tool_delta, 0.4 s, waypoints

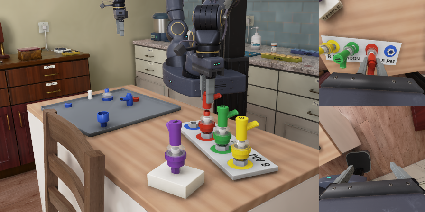R -216 184 1921, 0 100 0, -25 0 97, 110. L 129 283 965, 0 100 0, -32 0 95, 25. Base. Camera 421, -1 30 95, 100 3 0

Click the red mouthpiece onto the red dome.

R500500500500500500500 L501499515500500499490 B500500500
